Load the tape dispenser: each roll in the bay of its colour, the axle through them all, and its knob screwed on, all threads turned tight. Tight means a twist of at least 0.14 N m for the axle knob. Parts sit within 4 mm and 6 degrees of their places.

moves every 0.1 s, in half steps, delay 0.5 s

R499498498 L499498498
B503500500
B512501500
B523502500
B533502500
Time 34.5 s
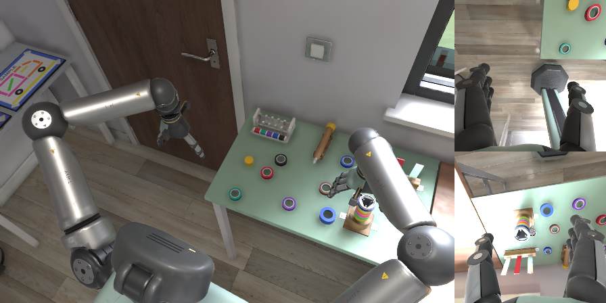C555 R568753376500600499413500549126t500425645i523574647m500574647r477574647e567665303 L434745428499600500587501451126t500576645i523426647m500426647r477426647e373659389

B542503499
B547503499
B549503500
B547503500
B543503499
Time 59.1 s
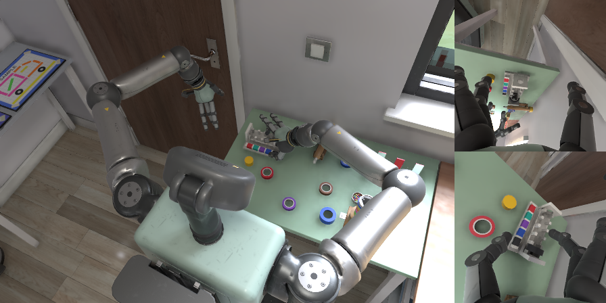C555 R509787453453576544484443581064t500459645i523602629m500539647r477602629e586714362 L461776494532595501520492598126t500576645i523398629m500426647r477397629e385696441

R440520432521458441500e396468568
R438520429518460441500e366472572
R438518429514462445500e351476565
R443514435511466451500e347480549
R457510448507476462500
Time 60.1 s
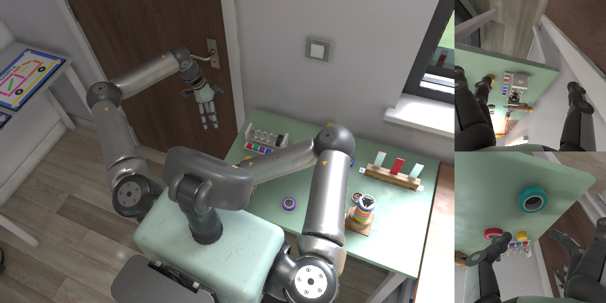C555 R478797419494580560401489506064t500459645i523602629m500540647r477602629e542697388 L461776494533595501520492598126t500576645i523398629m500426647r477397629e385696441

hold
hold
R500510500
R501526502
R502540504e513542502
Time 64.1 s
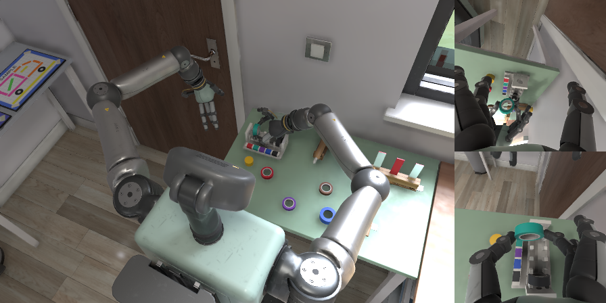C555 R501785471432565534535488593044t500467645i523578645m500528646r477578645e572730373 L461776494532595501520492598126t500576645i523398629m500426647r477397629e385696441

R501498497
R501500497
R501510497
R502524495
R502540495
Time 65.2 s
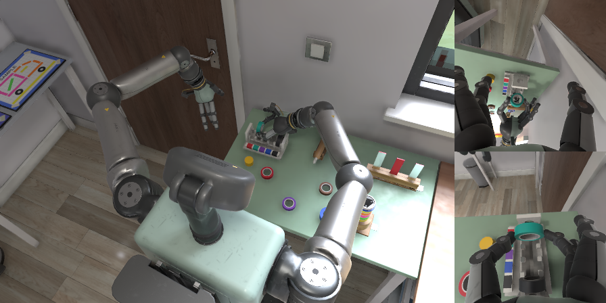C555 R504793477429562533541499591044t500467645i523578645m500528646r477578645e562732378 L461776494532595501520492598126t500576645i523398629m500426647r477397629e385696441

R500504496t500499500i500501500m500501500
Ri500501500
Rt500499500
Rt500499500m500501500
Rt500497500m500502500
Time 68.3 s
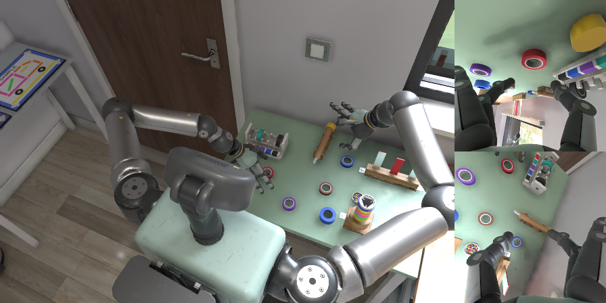C555 R572759438459585534491460591058t500461645i523601631m500537647r477602629e600700339 L504797436561579501498500600064t500545645i523398630m500463646r477399630e388716443

R510500493
hold
L499498498
hold
hold
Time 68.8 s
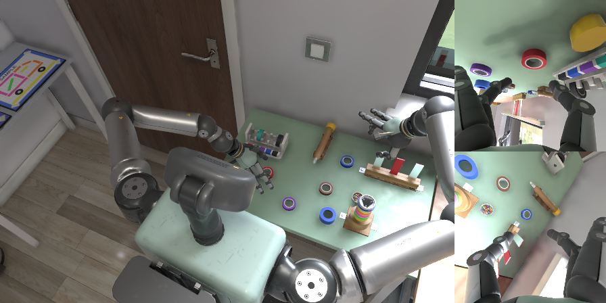C555 R594756425467589533476458588058t500461645i523601631m500537647r477602629e603693328 L504797436561579501498500600064t500542645i523398630m500460647r477398629e388715443

R497498499
R496498500
R496498500 L497498499
hold
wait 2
L500512500
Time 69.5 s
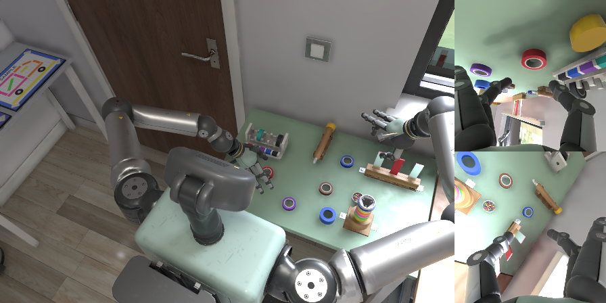C555 R596756425467589533475459588058t500461645i523601631m500537647r477602629e603692328 L504797436561579501498500600064t500542645i523398630m500460647r477398629e388715443

L501526502
L500542504
L498550505t500498500m500502500
L499542503t500495500m500505500
L500526500t500492500m500509500
L499512498t500489500m500511500
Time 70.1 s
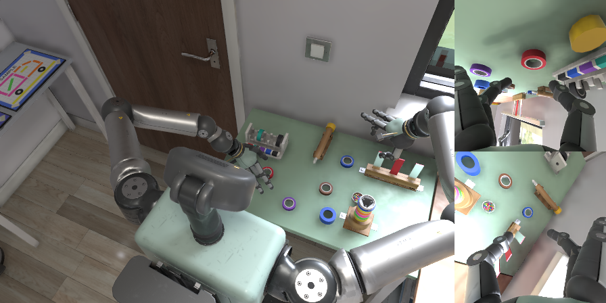C555 R595756425467589533475459588058t500461645i523601631m500537647r477602629e603692328 L504798436561579501498500600064t500542645i523398630m500460647r477398629e388716443

Lt500495500m500501500
Lt500494499i500500499m500506499r500501501
Lt500489498i500503502m500513497r500504504
Lt500484496i500505505m500521494r500506505
L497504495t500485497i500506505m500518495r500506505
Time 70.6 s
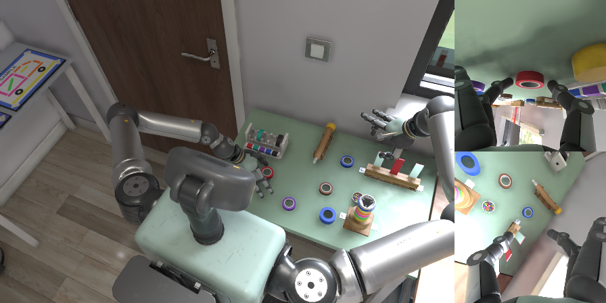C555 R595756425467589533475459588058t500461645i523601631m500537647r477602629e603692328 L504809438562579501498500600056t500539645i523398630m500465647r477398629e390722443

R496498497501500497500t500498500m500502500 L498502496t500485497i500507505m500518495r500506505
R484500495503494496500t500497500m500503500 L498486496t500485497r500506505
R469502489507486496500 L497468499496498500500i500507505r500507505
R448514482513474491500 L499450507480482497500i500507504
R428528475519460485500 L497442511464466496500i500507504
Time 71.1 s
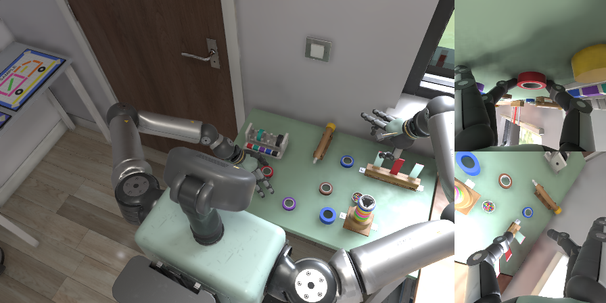C555 R595756425467589533475459588058t500461645i523601631m500537647r477602629e603692328 L504809438562579502498499600044t500534645i523402633m500472646r477400632e390722443

R414540470525446483500 L494444519453456497500i500507504r500504502e482478496
R412550470530438480500 L492454527447452498500i500507504r500505503e484484495
R412560470531436477500 L492462531445450499500e486494494
R413562471533436476500 L491468534444450500500i500504502r500505502e486496494
R414562470533438476500 L489472535444450500500e492494497
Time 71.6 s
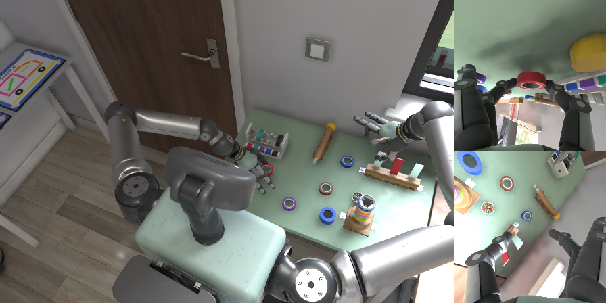C555 R589758423468588534464455582063t500459645i523601631m500540647r477602629e605694324 L504803438562578500492507600043t500533645i523410639m500472646r477410639e388720443

R416562469532438474500 L488474538445450502500e495500498
R414562470533436473500 L488478538444452505500i500502501r500504502e496502497
R415562472533438473500 L490482537442452506500
R412560470535440472500e498528514 L489482540442452506500
R412556470535442472500e499526519 L489484540443454507500
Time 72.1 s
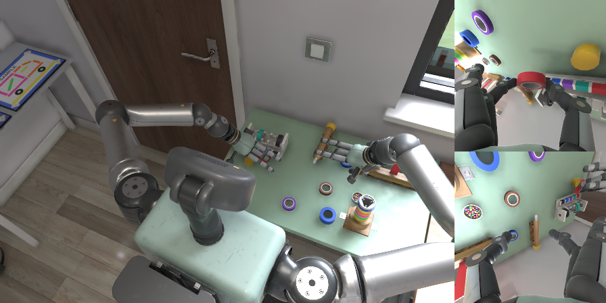C555 R565772416465585538419452534064t500459645i523601631m500540647r477602629e607701316 L502791445565575491452550572043t500533645i523419644m500472646r477416643e383716441

R416544469532448474500 L489488540444454509500
R422534471526456477500 L488492542442454510500
R440518480519470485500 L488492542440454511500
R463508486510482493500 L488496542441456513500e524502512
R482502491 L487500545442456515500
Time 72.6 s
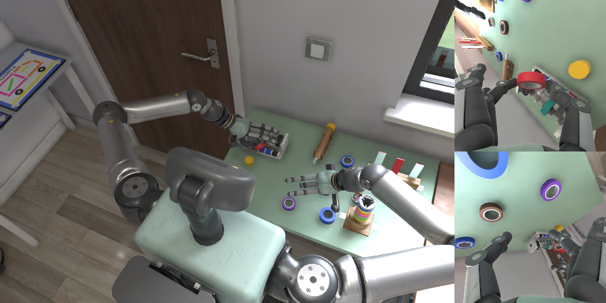C555 R542789408462582543409474469064t500459645i523601631m500540647r477602629e608709316 L499786456568571483429570509043t500533645i523421645m500472646r477422645e381716440

R494500497502498499500 L488502547442458515500
L487510545445460515500
L490512541453466513500
L492514531464476510500
L492512520479484507500
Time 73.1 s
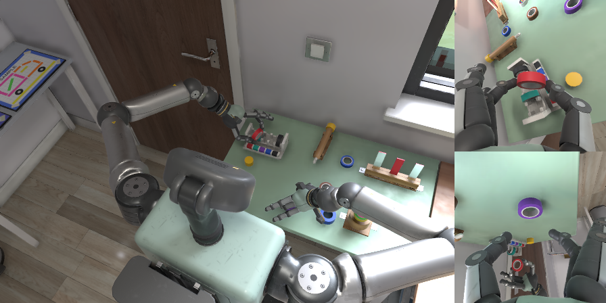C555 R524797402460579546423499436064t500459645i523601631m500540647r477602629e607715322 L496784468570567474433548443043t500533645i523421645m500472646r477422645e384719441

L497506508491492505500
hold
hold
L499498498
hold
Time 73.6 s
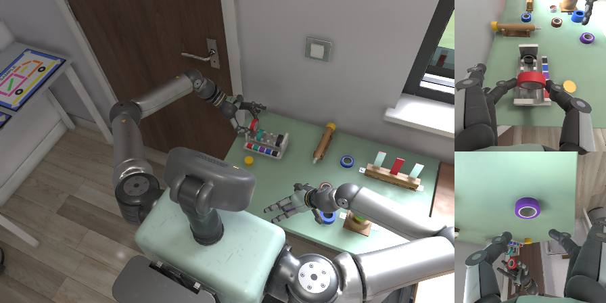C555 R523797402460579546424500435064t500459645i523601631m500540647r477602629e606715323 L494786479572562468455505411043t500533645i523421645m500472646r477422645e393722444

hold
R501498497
R501500497
R501500497
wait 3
R502512499 L499510498
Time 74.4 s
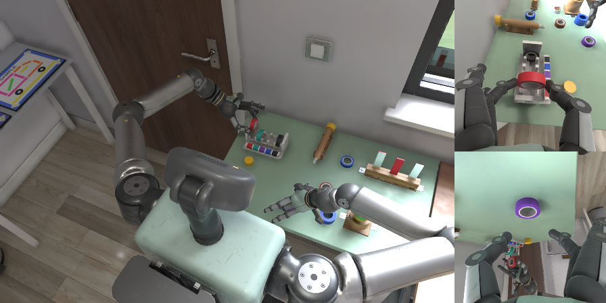C555 R523797402460579546424500435064t500459645i523601631m500540647r477602629e607715323 L493787481571562468459501409043t500533645i523421645m500472646r477422645e394722445

R502528499 L499524498
R502544499 L501538497
R502552499t500502500m500498500 L502546499
R501546497t500505500m500495500 L500544500
R501532497t500509500m500491500 L499536498
R499514498t500511500m500489500 L498522496
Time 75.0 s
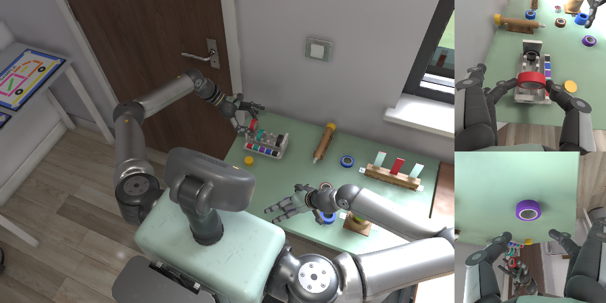C555 R524799402460579546424500435064t500459645i523601631m500540647r477602629e607716322 L493789481572562468459501409043t500533645i523421645m500472646r477422645e394722445

Rt500502500m500497500 L498514496t500489498m500514496
Rt500507499i500499500m500490498r500497502 L499508498t500496499m500505499
Rt500513497i500496503m500483495r500494505 Lt500501500m500500501
Rt500515497i500494505m500480495r500494505 Lm500499500
Rt500515497i500495504r500494505 Lt500501500
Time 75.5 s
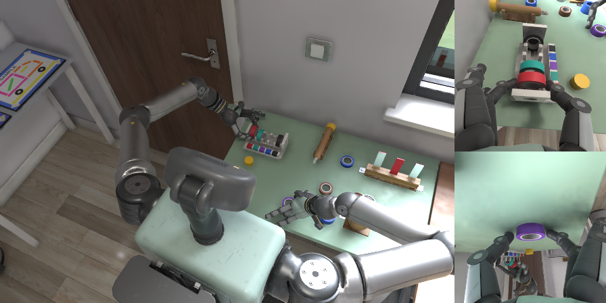C555 R524810402460579547424500435054t500463645i523601631m500534647r477602629e606723323 L494800481571562468458500409043t500533645i523421645m500472646r477422645e398727445

Ri500495503r500494505 Lt500501500
Rt500515497i500495504r500493505 Lt500504500m500498500
Ri500495504r500493504 Lt500506500i500492496m500494500r500492496
Lt500505500i500486492m500493500r500486492
Ri500495503r500494503 Lt500502500i500483489m500496500r500483490
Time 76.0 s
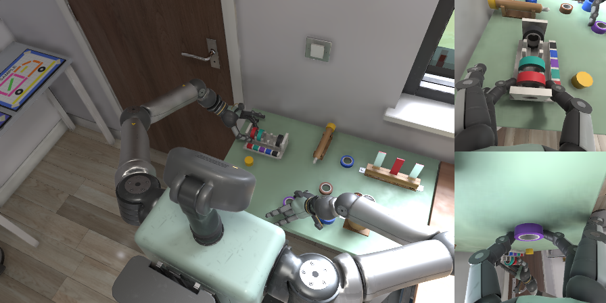C555 R524810402460579547424501435044t500466645i523595636m500528646r477597634e606723323 L494802481572562468459500409047t500534645i523421645m500469647r477422645e398729444

Rr500493504 Li500485489r500487491
R501492497500500500500 L502484499i500489492r500489492
R501476497r500494503 L502466499r500493494
R499456507494512510500 L497438499510506497500i500497497r500495496e483466502
R496446514483528524500 L489418501522512495500i500499499e471454501
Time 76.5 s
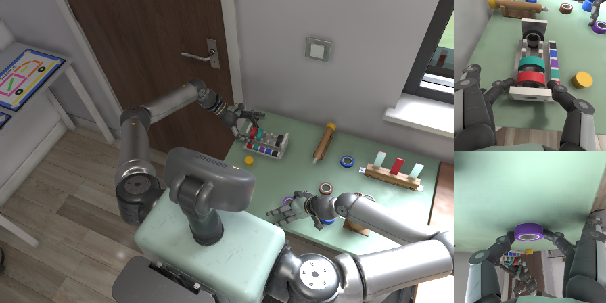C555 R524810402460579547424500435044t500466645i523594637m500528646r477587640e606723323 L494802481572562468459501409057t500539645i523412640m500464646r477413640e398729444

R495446525477538533500 L480420506539522493500i500499499r500497497e468450499
R494452535471544535500 L470442511553534490500r500498498
R492458545466548538500e494486532 L464458517561540491500
R489464549467548540500e490490537 L458466520563540492500r500497497
R489468551467548540500e488496538 L455472521563540492500r500497497
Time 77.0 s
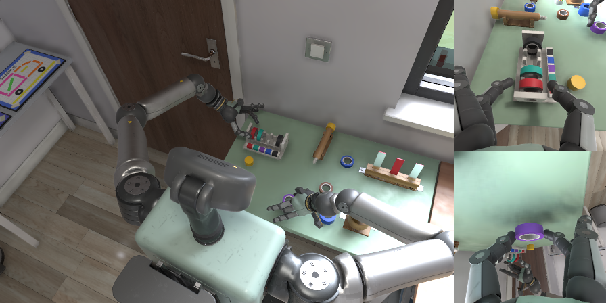C555 R524804403458578546420493440044t500467645i523585643m500528646r477579645e606720322 L493792481571563469456506411058t500539645i523399630m500463646r477400631e396725445

R489472551464548539500 L455476521563542494500
R488476554461548538500 L455482521560542498500
R489478556463546537500 L457488521554538499500
R490480557463546537500 L464492517538528500500
R489482560460546537500 L474494511525518500500
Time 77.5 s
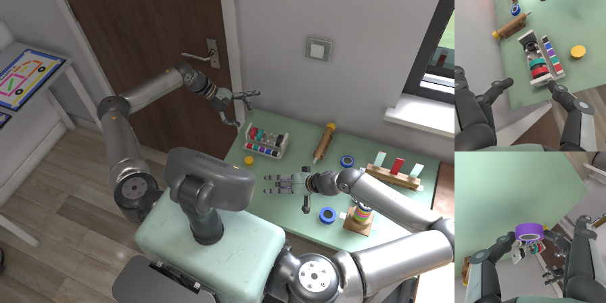C555 R522792414451575544413452485044t500467645i523584643m500529646r477579645e605716328 L484779486569570481434550445058t500539645i523398629m500463646r477399631e385713442

R489486560460544537500 L487496505514508501500
R489486560459544538500e473514548
R489488560458544536500e470514550
R488488563457544534500e465514554
R486494564457542534500
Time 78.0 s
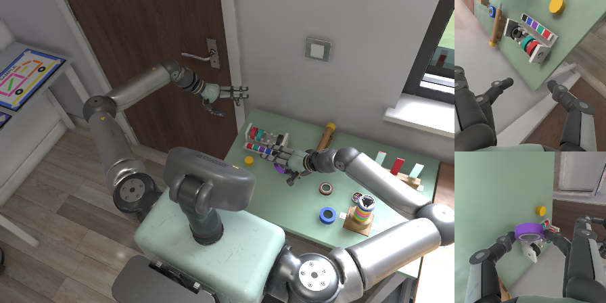C555 R518786430443572541441430541044t500467645i523584643m500528646r477579645e601718339 L473776492566574492425566496058t500539645i523398629m500463646r477399631e377708438

R487496566456542532500
R487500570454542533500
R488502572454540533500
R487508566459536529500
R487510561465530523500
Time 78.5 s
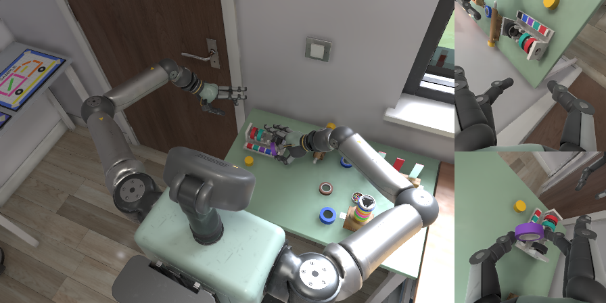C555 R515784448436567537490444582044t500467645i523584643m500528646r477579645e593722352 L472776493566575494425566501058t500539645i523398629m500463646r477399631e376707438

R490512546474522518500 L501498497500502500500
R494510528485514510500 L501498497
R500506513493508504500 L502498495500500500500
L502496495
hold
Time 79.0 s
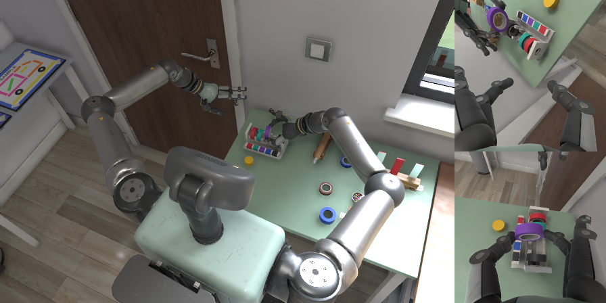C555 R511785467430563534534487593044t500467645i523584643m500529646r477579645e579727367 L472776493566575494425566501058t500539645i523398629m500463646r477399631e376707438

hold
hold
hold
hold
L503498496
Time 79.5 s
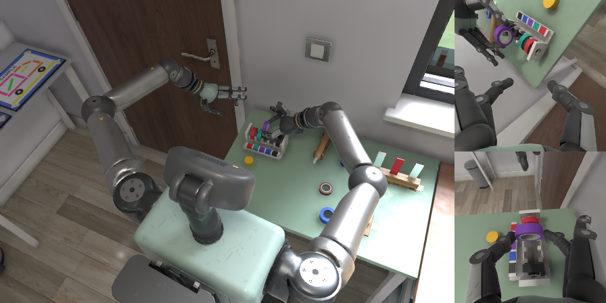C555 R510787473429562534543500590044t500467645i523584643m500529646r477579645e570728374 L472776493566575493425566501058t500539645i523398629m500463646r477399631e376707438

R500496496
hold
R500498496
hold
R501504497
R503516496
R503530496
R504544498
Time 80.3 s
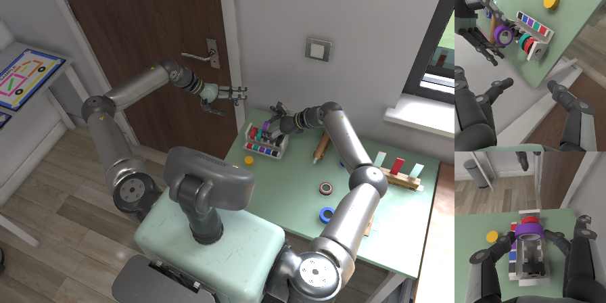C555 R510787473429562534543499590044t500467645i523584643m500529646r477579645e570728374 L472776493566575493425566501058t500539645i523398629m500463646r477399631e376707438

R501552497
R501548497
R501534497
R503522496
R500512496t500508498i500503498m500488497
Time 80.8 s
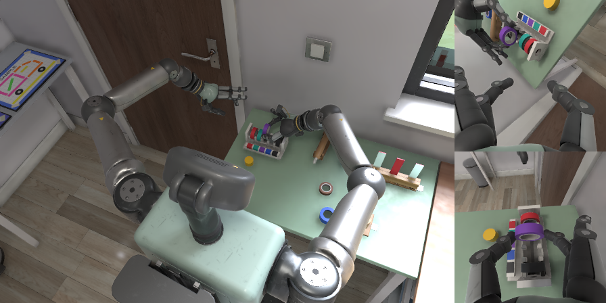C555 R510792473429562534542499591044t500467645i523584643m500529646r477579645e569730374 L472776493566575493425566501058t500539645i523398629m500463646r477399631e376707438

R500504496t500501500i500501500m500498500
R500502496t500499500m500501500
hold
Rt500499500
Rt500499500i500499501m500500499
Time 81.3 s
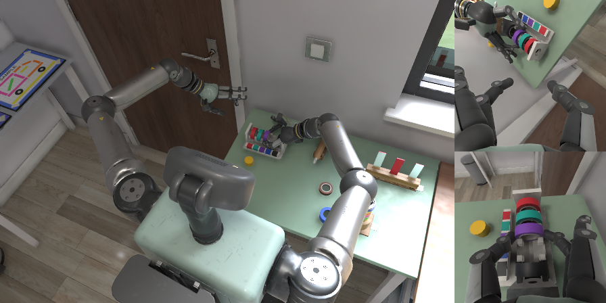C555 R510803473429562534543499591044t500467645i523584643m500529646r477579645e565735375 L472776493566575493425566501058t500539645i523398629m500463646r477399631e376707438

Rt500495500i500503498m500505500r500504498
Rt500494500i500510493m500507500r500513493
Rt500496500i500514490r500514492
R501494497t500499500i500511492m500503500r500513491
R501480497r500512491e502486504
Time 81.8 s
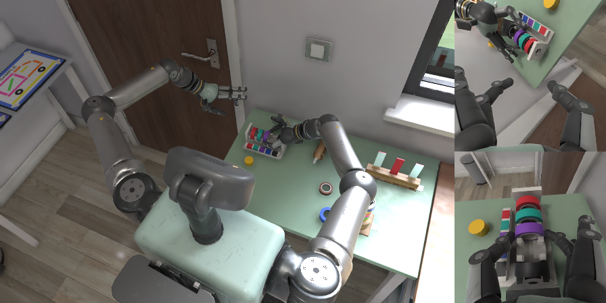C555 R510803473429562534543499590048t500466645i523585643m500531647r477579645e565736375 L472776493566575493425566501058t500539645i523398629m500463646r477399631e376707438

R502462495i500504497r500510493e513478500
R508432489i500505496
R518410482i500504497 L503498494t500502500m500498500
R541408462i500504496r500501499 L515496490503502501500t500503500m500497500
R566424441i500504496 L532498483506504499500
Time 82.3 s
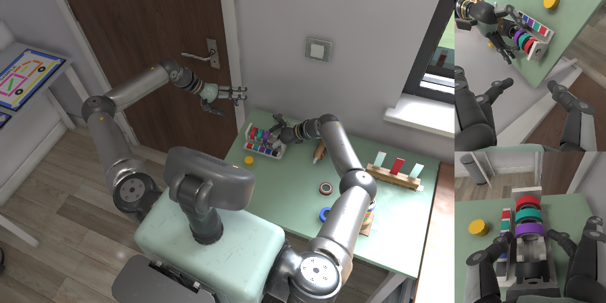C555 R510803473429562534543499590059t500461645i523594636m500537646r477594636e565736375 L472776493566575493425566501058t500539645i523398629m500463646r477399631e376707438

R583432429 L559500471512508501500
R587442425i500502498e569472430 L583502461519512501500e533496516
R586452423e562472433 L598506455523518501500
R588456422e555474428 L607508450528522501500
R590460421 L610512447530522502500
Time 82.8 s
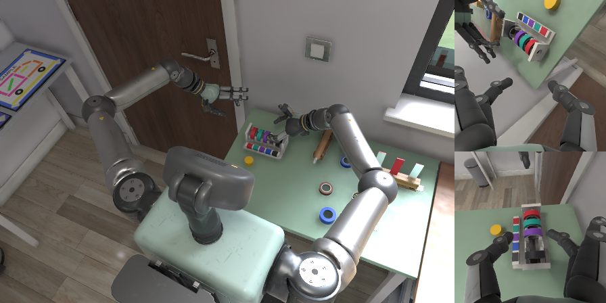C555 R516784468430562534543499590058t500462645i523598633m500537646r477601631e576728370 L474776492566575494425566502061t500541645i523398629m500462646r477399631e377707438

R591462423 L611512449531524504500
R592464422 L611516449534526505500
R591468420 L611518449534526505500e597498521
R590472421r500502498 L606518449532524506500e597498517
R590472421 L606518449534526505500e605500510
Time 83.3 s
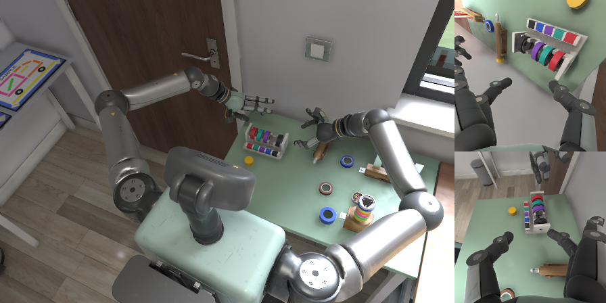C555 R540769448430562535543499590058t500462645i523596635m500537646r477601631e595722349 L499778481564577499427562527063t500542645i523398629m500461646r477399631e386707443

R590476421 L605522450532526506500e610502503
R591478423e510466454 L607520450532526506500e618498492
R585482426r500503497e506456461 L607522450533526507500e622500483
R577486432e500452470 L604524452531524508500e624504473
R558490447e501460481 L605528450529524507500e627508463
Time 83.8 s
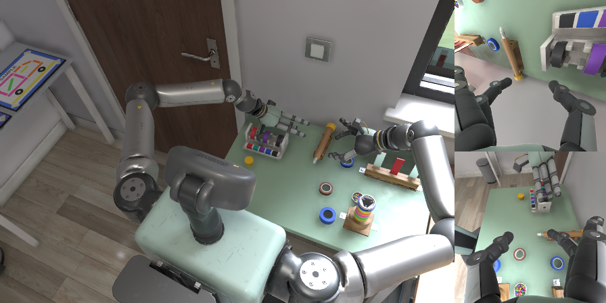C555 R566761427429562535543499590058t500462645i523596635m500537646r477601631e605715328 L529783468561579508435545562063t500542645i523398629m500461646r477399631e409707448

R535494468e496472497 L604526452526522507500
R513498486e498486505 L595526457523518506500
Re499492507 L583524461519514506500
L558516472513510502500
L535508481507506501500
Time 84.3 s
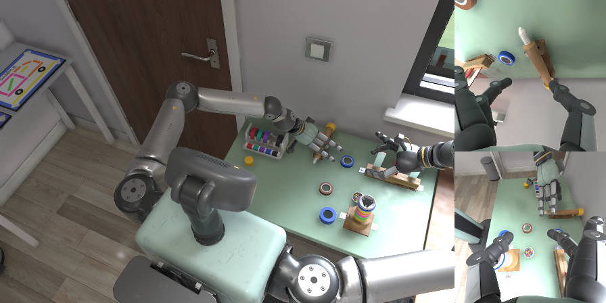C555 R589756407429561534543499590058t500462645i523596635m500537646r477601631e608706313 L558790455559579516451518585063t500542645i523398629m500461646r477399631e441706446

L513504491
hold
hold
hold
hold
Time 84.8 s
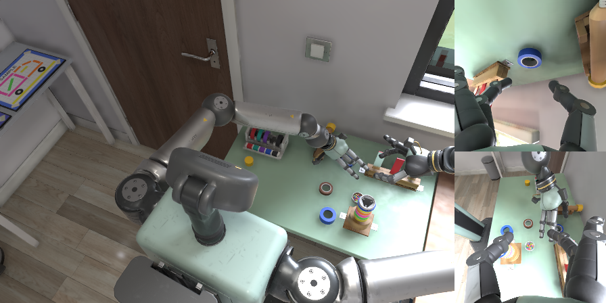C555 R593756404429561534543499590058t500462645i523596635m500537646r477601631e608702311 L581797445557579521464501593063t500542645i523398629m500461646r477399631e468710434

hold
L496498500
R494498501 L494498501
hold
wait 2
R496498497 L497510499
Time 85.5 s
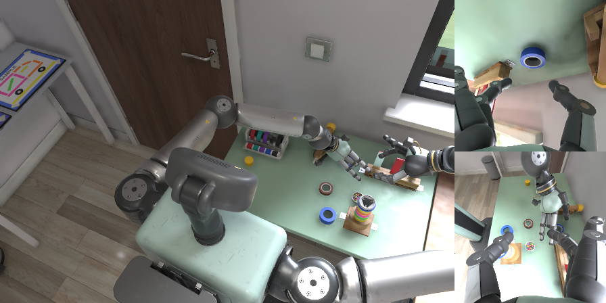C555 R592756404429561534543499590058t500462645i523596635m500537646r477601631e608702311 L582797444557579522464500593063t500542645i523398629m500461646r477399631e470711432

L497526499
L497542499502500499500
L497548499t500498500m500502500r500498498
L496540500t500495500m500505500
L496526500t500491500m500509500
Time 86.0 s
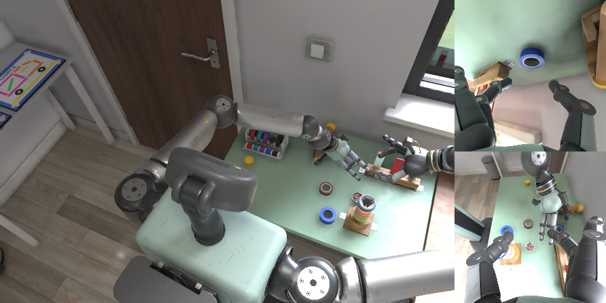C555 R592756405429561534543499590058t500462645i523596635m500537646r477601631e608702311 L582797444557579522464500593063t500542645i523398629m500461646r477399631e470711432

L497512499t500489500m500511500
Lt500499500m500502500
Lt500494499i500502502m500508498r500499499
Lt500489498i500506505m500515496r500502501
Lt500485497m500520495r500505504
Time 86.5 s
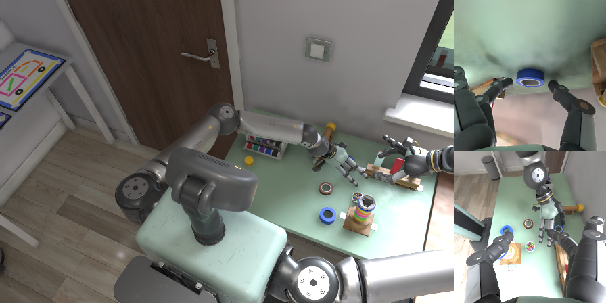C555 R592756404429561534543499590058t500462645i523596635m500537646r477601631e608702311 L582808444557579522464500593058t500539645i523398629m500463646r477400632e471718431

Li500506505m500517496r500506504
L495498496t500485497i500506505m500517496r500504503
L496484497i500506505r500502502
L493462499i500506505m500518495
L471434501495498498500i500506504r500501500e470454525
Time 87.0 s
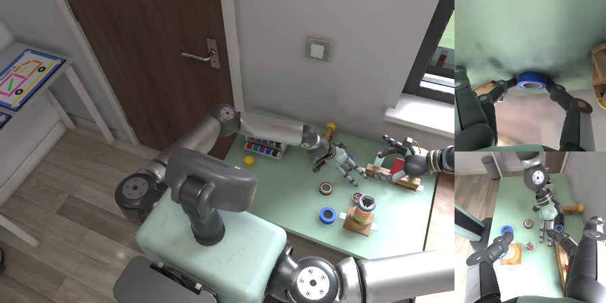C555 R592756404429561534543499590058t500462645i523596635m500537646r477601631e608702311 L582809445557579523464499593044t500535644i523401632m500472646r477403634e471719431

R496496500t500502500i500507494m500498500r500502498 L444418505488490495500e443444541
R489498510503498494500t500505500m500495500 L423422509470476491500i500503502m500519494r500503502
R481502524507494487500 L413438512454462486500i500504503r500505503
R472512542515486476500t500505500m500495500 L413452514444456484500
R464520557522478464500t500505500m500495500 L415460515441454486500i500501501r500502501
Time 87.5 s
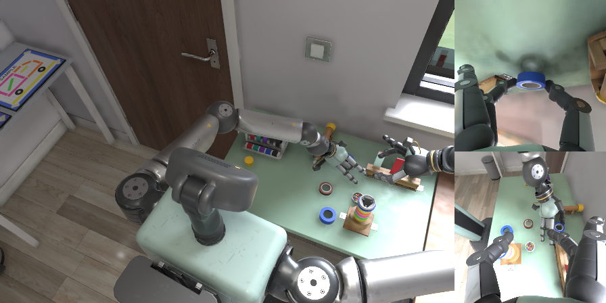C555 R592756404429561534543499590058t500462645i523596635m500537646r477601631e608702311 L581804444557579522464500593043t500533644i523408638m500471646r477411640e470716432

R458532567527470452500i500502498m500495499r500502498 L417468514440454489500i500498499r500502501e398520524
R458540570528466445500t500501500m500499500r500503497 L420472515441454490500e405516516
R458546570525462444500t500502500m500498500r500503497 L422476516441454490500e413518510
R458550567522460443500t500507499i500501499m500491499r500501499 L425478517440456493500
R458550567519456442500t500502500i500503498m500497500r500503497 L427480520439456496500
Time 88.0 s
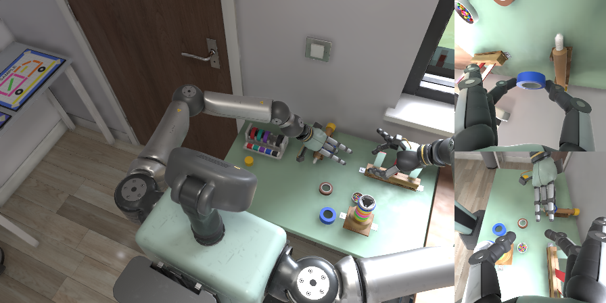C555 R588758411435568534535487593048t500466645i523600631m500532646r477600632e608702314 L560786447561578511441536572043t500533645i523413642m500471646r477416643e446709445

R457552565515456442500t500499500i500504496m500502500r500504496 L427488520438456499500
R460550566513456443500i500503497m500505501r500504496 L432490522436458499500
R458552567510454443500e442482600 L434492525437458501500
R458550567504452444500 L438496528438458503500
R458546570501452445500 L441502529437460506500
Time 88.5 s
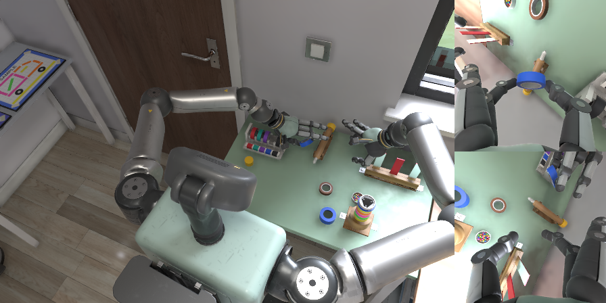C555 R578771430462587533485460590036t500471645i523599632m500525646r477599633e604699330 L539780452566575496426566511043t500533645i523411640m500471646r477417643e419714449

R458540567499456451500 L443512534435460509500
R465530562498464458500 L452516539438462510500
R473516543496476471500r500504496 L466526543444466509500
R481506528498486483500 L477534546451472510500e527514504
R493500513501494493500 L492532536465480507500
